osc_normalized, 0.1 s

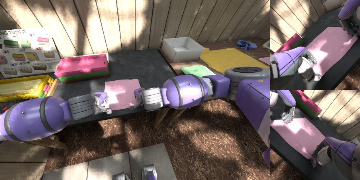R 438 -98 16, 2 -6 -100, 99 12 1, 0, tips 15 39 125, 21 55 125, 4 47 125, -13 47 122. L 453 100 21, 3 6 -100, -98 20 -2, 38, tips 15 -20 125, 21 -74 126, 4 -73 126, -13 -74 122. Base. Camera 168 -16 481, 61 -13 -78, -21 -98 0

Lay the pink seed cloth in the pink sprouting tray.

[0.000, 0.000, 0.000, 0.000, 0.000, 0.000, 1.00, 0.000, 0.000, 0.000, 0.000, 0.000, 0.000, 0.000, 0.000, 0.000, 0.000, 0.000, 0.000, 0.006, -0.004, 0.000, 0.000, 0.000, 0.000, 0.17, 0.000, 0.000, 0.000, 0.000, 0.000, 0.000, 0.000, 0.000, 0.000, 0.000, 0.000, 0.000, 0.000, 0.000, 0.000]
